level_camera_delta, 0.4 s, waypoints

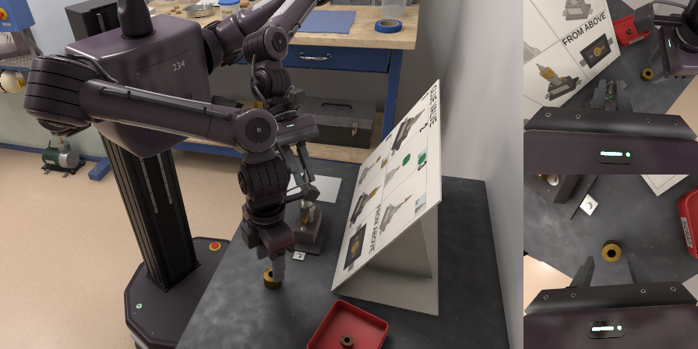R -27 614 537, 0 100 0, 47 0 -88, 55. L 51 515 671, 28 71 -65, -92 0 -40, 14. Base. Camera 670, -4 60 80, 100 7 0

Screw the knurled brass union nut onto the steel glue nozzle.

R500503500500500500500 L500503501500500500497 B501500500
